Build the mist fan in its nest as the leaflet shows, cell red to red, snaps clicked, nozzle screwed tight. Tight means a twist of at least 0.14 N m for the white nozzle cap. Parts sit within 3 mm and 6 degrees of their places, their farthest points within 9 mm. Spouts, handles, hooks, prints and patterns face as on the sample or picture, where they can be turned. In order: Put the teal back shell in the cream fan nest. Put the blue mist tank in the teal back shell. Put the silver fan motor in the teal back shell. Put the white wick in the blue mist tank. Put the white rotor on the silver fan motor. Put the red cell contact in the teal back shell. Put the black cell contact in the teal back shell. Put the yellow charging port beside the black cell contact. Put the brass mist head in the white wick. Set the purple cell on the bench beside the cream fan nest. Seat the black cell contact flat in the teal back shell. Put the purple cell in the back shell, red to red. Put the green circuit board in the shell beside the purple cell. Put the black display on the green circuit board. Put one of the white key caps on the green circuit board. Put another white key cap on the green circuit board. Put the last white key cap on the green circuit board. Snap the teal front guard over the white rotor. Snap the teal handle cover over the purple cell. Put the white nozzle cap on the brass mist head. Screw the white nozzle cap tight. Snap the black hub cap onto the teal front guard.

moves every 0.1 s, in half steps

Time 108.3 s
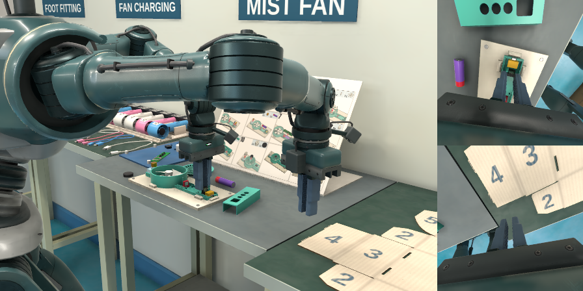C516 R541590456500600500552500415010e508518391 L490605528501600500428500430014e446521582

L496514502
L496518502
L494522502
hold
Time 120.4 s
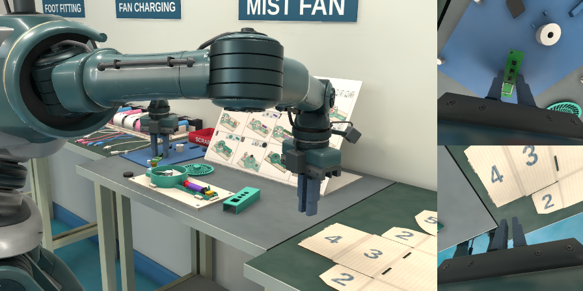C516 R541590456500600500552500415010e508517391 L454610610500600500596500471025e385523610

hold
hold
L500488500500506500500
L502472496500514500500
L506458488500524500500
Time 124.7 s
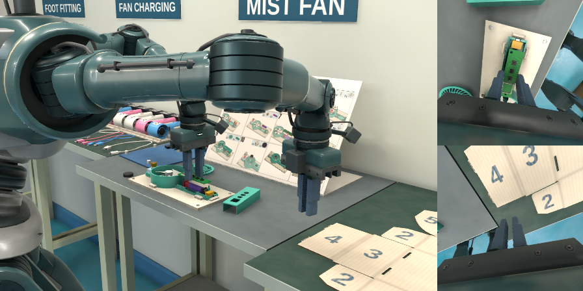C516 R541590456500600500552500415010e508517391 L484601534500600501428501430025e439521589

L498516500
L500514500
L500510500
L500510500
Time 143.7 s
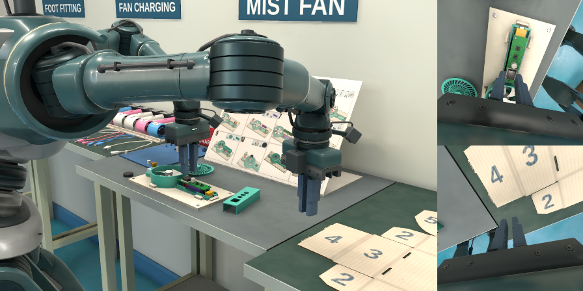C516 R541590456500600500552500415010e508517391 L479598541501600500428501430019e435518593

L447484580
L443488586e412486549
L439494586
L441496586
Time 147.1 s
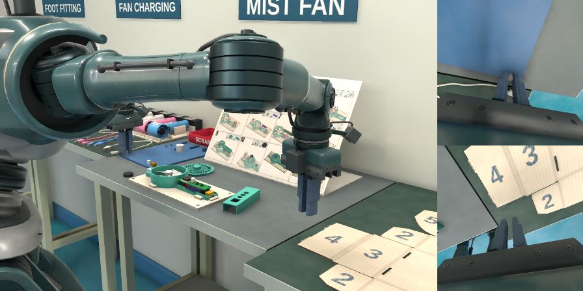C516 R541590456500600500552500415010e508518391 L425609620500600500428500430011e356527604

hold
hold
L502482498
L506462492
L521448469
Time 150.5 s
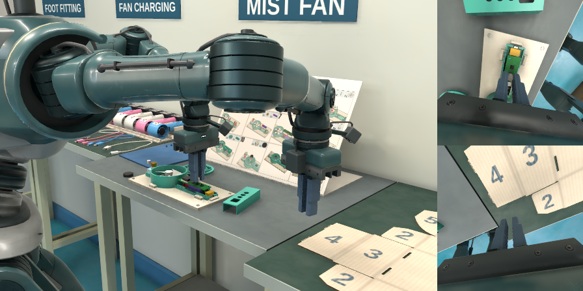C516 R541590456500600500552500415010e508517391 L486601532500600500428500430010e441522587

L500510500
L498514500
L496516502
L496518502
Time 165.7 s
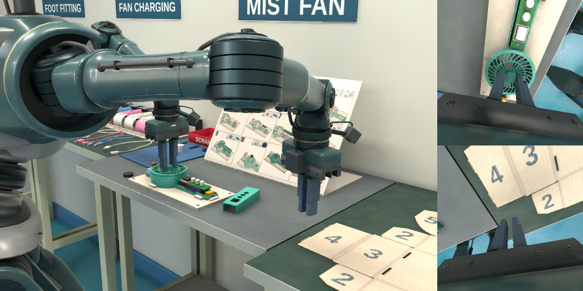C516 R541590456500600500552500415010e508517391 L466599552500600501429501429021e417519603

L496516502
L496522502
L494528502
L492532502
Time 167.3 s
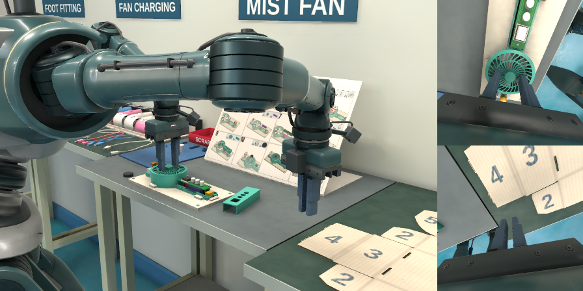C516 R541590456500600500552500415010e508517391 L466599552500600501430500429040e417519603

L510480492500486500500
L522482485500476500500e524486487
L531488479500468500500
L535494475500464500500
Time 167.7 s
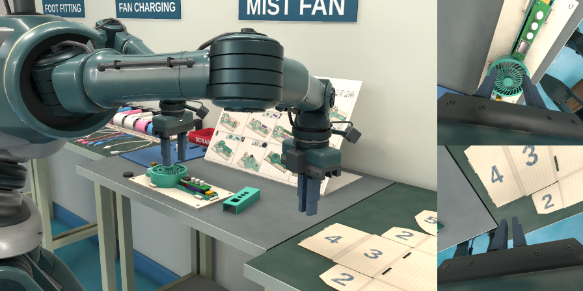C516 R541590456500600500552500415010e508517391 L470596549500600501442501419049e421517601

L535498473500462500500
L535498473500464500500
L535498473500464498500
L535498473500464498500
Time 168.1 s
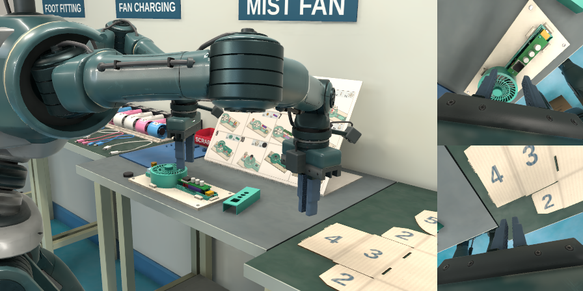C516 R541590456500600500552500415010e508517391 L479595543500600501470501405049e430517596

L535498473500464500500
L535500473500464500500
L535500475500464500500
L537500475500464500500
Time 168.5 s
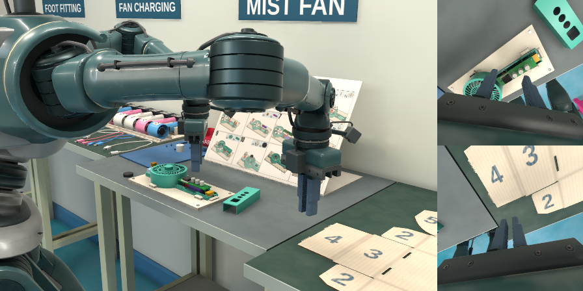C516 R541590456500600500552500415010e508517391 L486595538500600501494501400049e437518591

L537500473500464498500e531498471
L535500473500464498500e529498471
L535500475500464500500e527500471
L535502475500464500500
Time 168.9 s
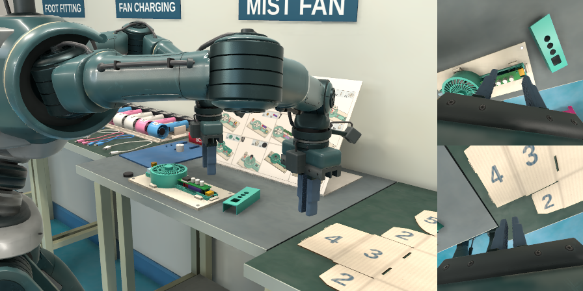C516 R541590456500600499552500415010e508517391 L495595531500600500525500403049e444519584

L535502475500464500500
L535502473500464500500
L535504473500464500500
L535506473500462498500
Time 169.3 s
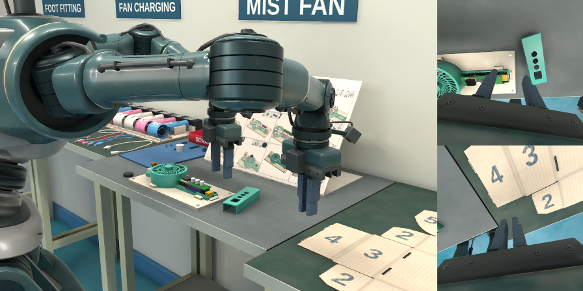C516 R541590456500600500552500415010e508517391 L501595526500600500547501412049e450520577

L535508475500464498500
L535510475500464500500
L533512475500464500500
L531518477500464498500
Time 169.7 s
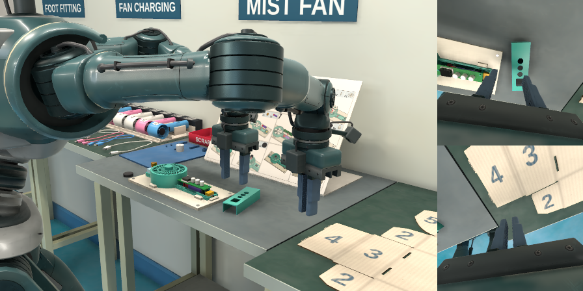C516 R541590456500600500552500415010e508517391 L509597520500600500570500428049e455523569

L527524479500464498500
L520526485500468500500
L512526492500476500500
L506516498500486500500
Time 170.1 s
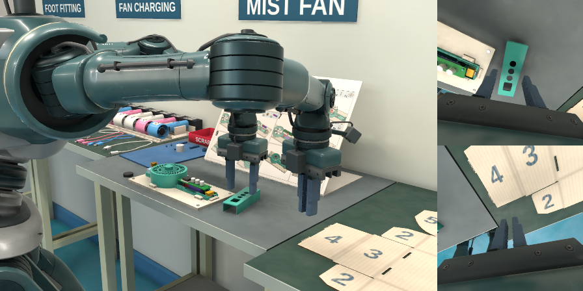C516 R541590456500600500552500415010e508517391 L513603517500600500585500448049e458526563

hold
hold
hold
L500514500
L500528500
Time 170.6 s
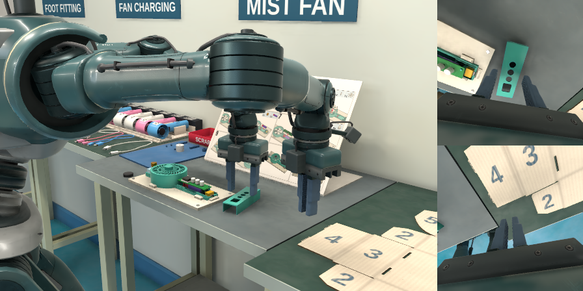C516 R541590456500600500552500415010e508517391 L514604517500600500586500449049e458527562

L500530500
L500522500
L500512500
hold
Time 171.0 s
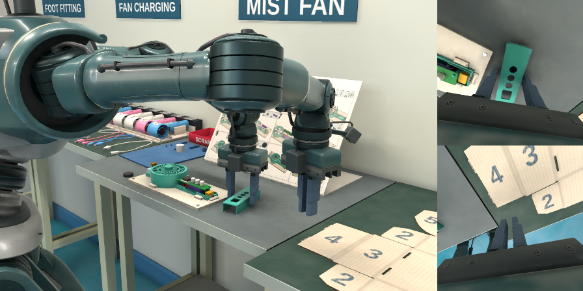C516 R541590456500600500552500415010e508517391 L514609517500600500586500448049e458530562

L500500500
L500500500500500500460
L500500500500500500460
L500500500500500500460
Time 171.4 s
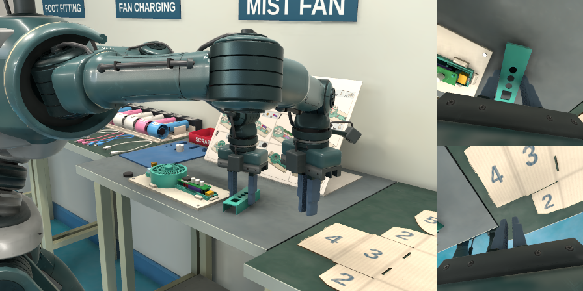C516 R541590456500600500552500415010e508517391 L514609517500600500586500448038e458530562

L500500500500500500490
L500500500500500500490
L500500500500500500490
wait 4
L500488500500508500500
L498476500500516500500
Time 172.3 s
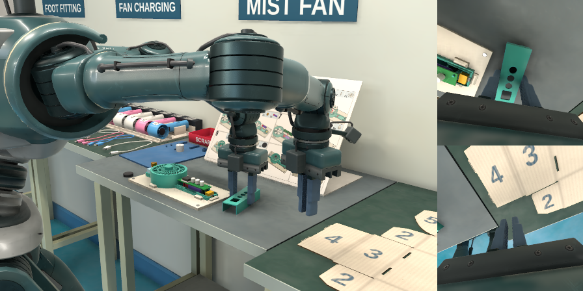C516 R541590456500600500552500415010e508517391 L514609517500600500585500447038e458530562

L498470500500524500500
L496472502500532500500
L494470504500536500500
L494470504500536500500
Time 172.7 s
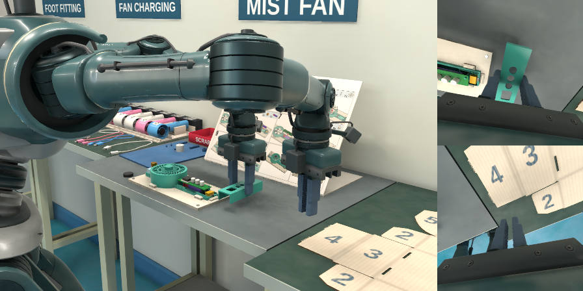C516 R541590456500600500552500415010e508517391 L513602518500600500571500429038e457526564

L490474504500536500500
L486474506500538500500
L484476511500536500500
L482480511500536500500
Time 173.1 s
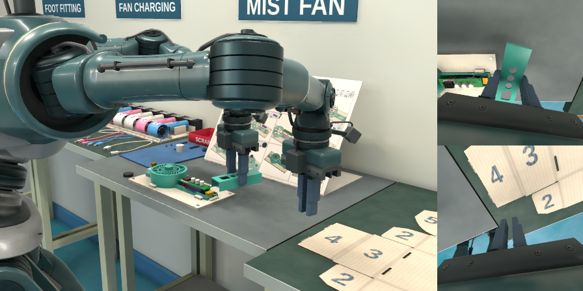C516 R541590456500600500552500415010e508517391 L510596519500600500548500413038e456523567

L478484513500536500500
L476488513500536502500
L476490513500536502500
L474492513500536500500
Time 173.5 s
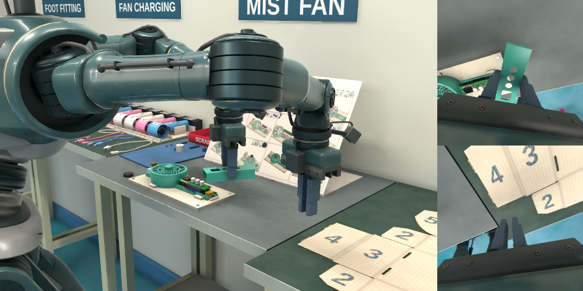C516 R541590456500600500552500415010e508517391 L505594522500600500523500403038e453521572

L474494515500536500500
L474496515500536500500
L474498515500536500500
L474500515500536500500
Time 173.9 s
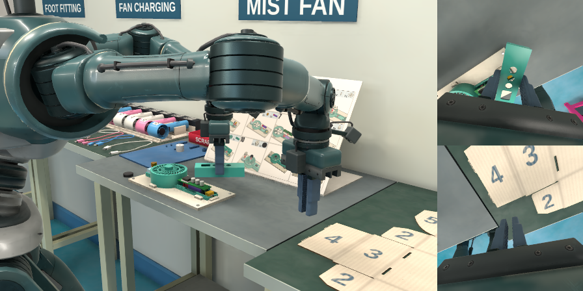C516 R541590456500600500552500415010e508517391 L499593525501600500495500400038e449520578

L474502515500536502500e485490519
L472502513500536502500e485492519
L472502513500536500500
L474502515500536500500
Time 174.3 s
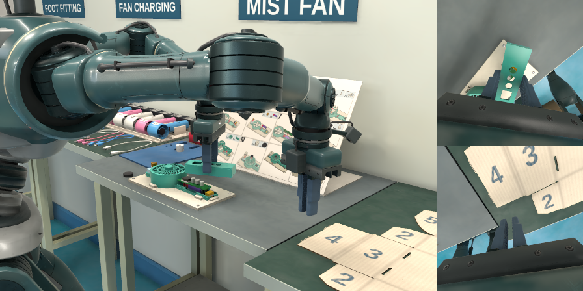C516 R541590456500600500552500415010e508517391 L494593528500600501468501405038e445519582

L474504515500536500500
L474506515500536500500
L474508515500536500500
L476510513500536502500
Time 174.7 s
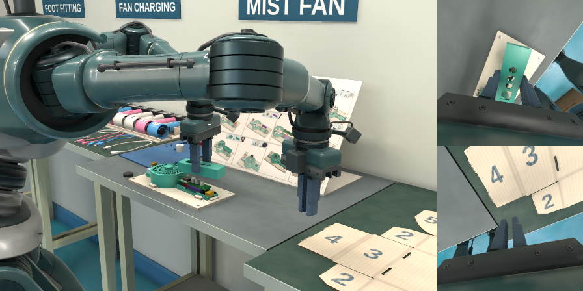C516 R541590456500600500552500415010e508517391 L488594531501600501444501417038e441519587

L482512509500534502500
L488514506500528500500
L492510504500514500500
L498504502500504500500
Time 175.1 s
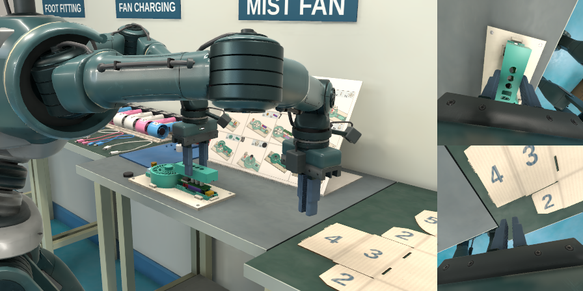C516 R541590456500600500552500415010e508517391 L485597533500600501429501430038e440520588

hold
hold
L500502500
L500506500
L500516500
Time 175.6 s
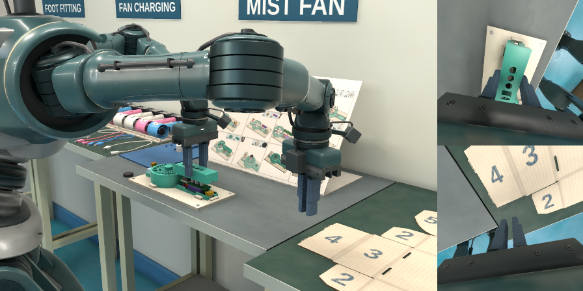C516 R541590456500600500552500415010e508517391 L485597533500600500429500430038e440521588

L500524498
L500526498
L500526500
L500520500
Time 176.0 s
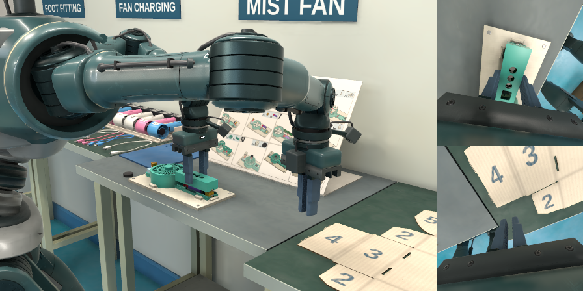C516 R541590456500600500552500415010e508517391 L485603533500600500429500430038e441524588

L500514500
L500512500
L500512500
L498512500
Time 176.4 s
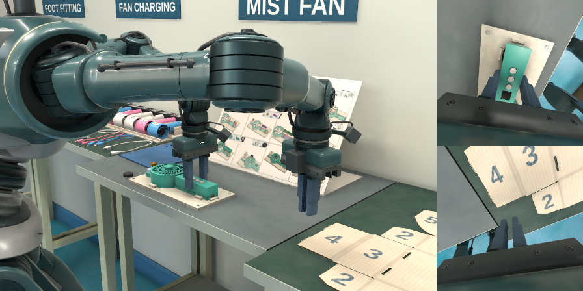C516 R541590456500600500552500415010e508517391 L485605533500600501429501430038e441525588

L496514502
L496520502
L494524502
L494526502
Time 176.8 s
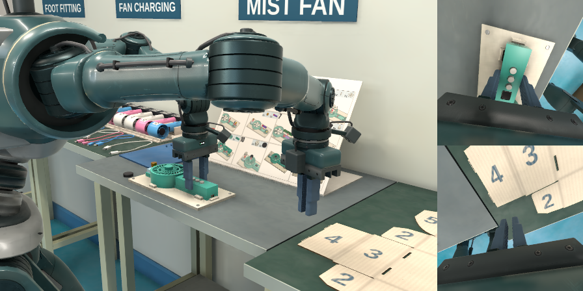C516 R541590456500600500552500415010e508517391 L485606533501600501429501430038e441526588

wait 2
L496514502
L500504500500500500510
L500502500500500500508
L500500500
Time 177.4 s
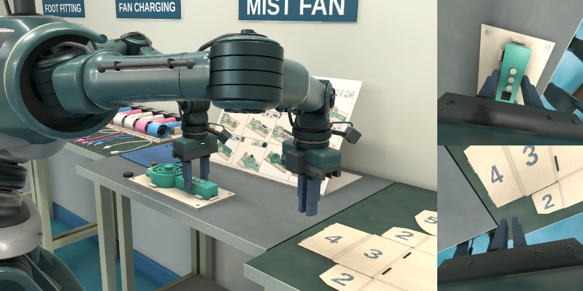C516 R541590456500600500552500415010e508517391 L485606533500600501428501430044e441526588

hold
hold
L500498500
L500494500
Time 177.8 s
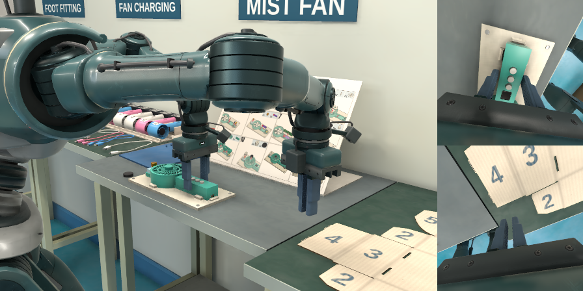C516 R541590456500600500552500415010e508517391 L485606533501600501429501430046e441526588

Re500500500 L500480500e500482500
L500466502
L498456510500496500500
L495454524500488500491
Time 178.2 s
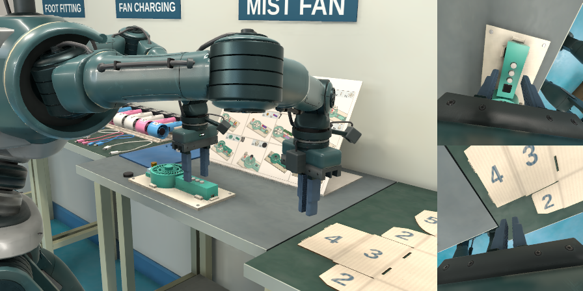C516 R541590456500600500552500415010e508517391 L485599534501600501429501429046e440521589

L490466556500478502500
L485478585500468502500
L479488601500464500500
L479492605500464500500
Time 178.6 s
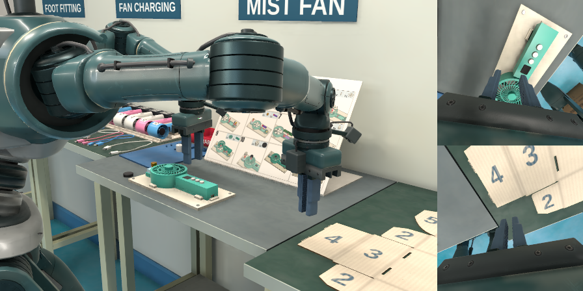C516 R541590456500600500552500415010e508517391 L483594547500600501443501418037e428518598

L480494607500462500500
L480496607500462500500e431496532
L480500607500462500500e435496526
L481500605500462500500e443498520
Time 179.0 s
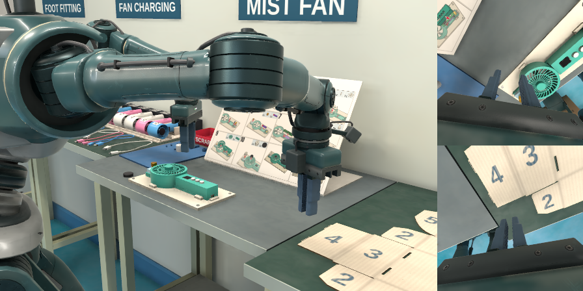C516 R541590456500600500552500415010e508517391 L478592573500600500472500404037e412518605

L482500607500462500500
L480502607502464500500
L479506605502464500500
L480506607500462500500
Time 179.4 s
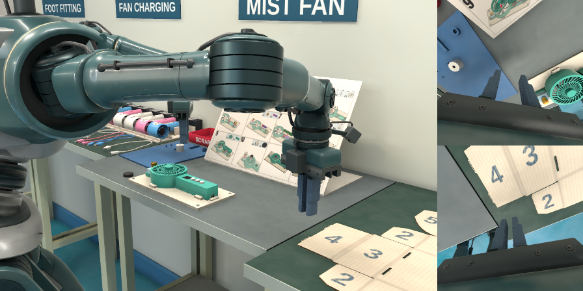C516 R541590456500600500552500415010e508517391 L473593596501600500500500400037e401519608

L482510607500462500500
L481514605500462500500
L481524597502464500500
L483532589502466500500
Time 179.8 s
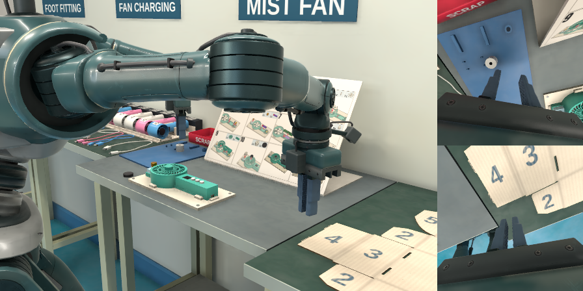C516 R541590456500600500552500415010e508517391 L469596618501600500528500404037e397522609

L490534560500474500500
L495530530500484500500
L498518510502492500500
L500506502
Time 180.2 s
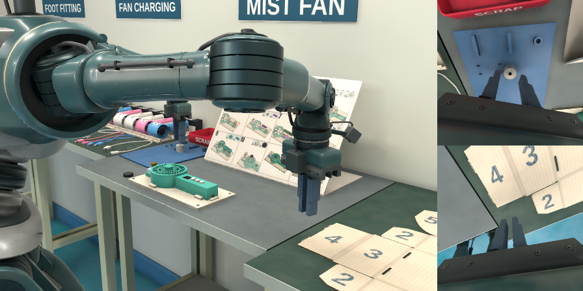C516 R541590456500600500552500415010e508517391 L467602627501600500541500409037e398525609

hold
hold
L500512500e504498500
L500522500e510502500
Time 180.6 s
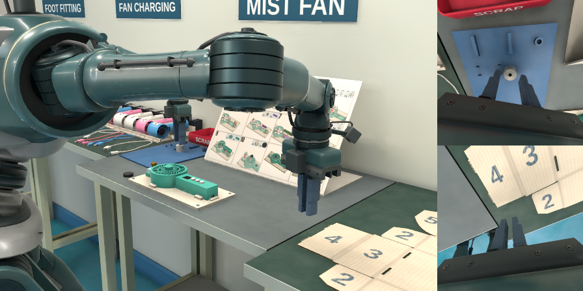C516 R541590456500600500552500415010e508517391 L468604627501600500541500409037e398525609

L500522500
L500518500
hold
hold
